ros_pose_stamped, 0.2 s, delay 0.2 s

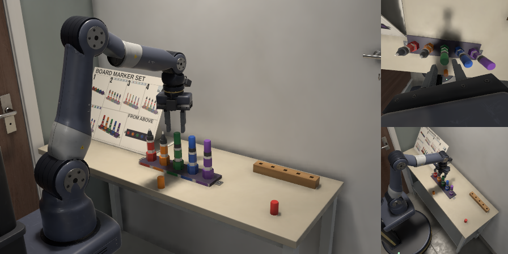R 491 -47 162, 0 0 -100, 39 -92 0, 38. Base. Camera -559 -887 693, 75 55 -37, 59 -81 -3
pose: {position: {x: 0.4914, y: -0.0465, z: 0.1623}, orientation: {x: 0.980, y: 0.201, z: -0.001, w: 0.002}}
gripper: {position: 0.0383}
base: {forward: 0.0000, left: 0.0000, turn_left: 0.000}

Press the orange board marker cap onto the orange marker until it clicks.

pose: {position: {x: 0.4337, y: -0.0564, z: 0.1384}, orientation: {x: 0.980, y: 0.201, z: -0.002, w: 0.001}}
base: {forward: 0.0000, left: 0.0001, turn_left: 0.000}
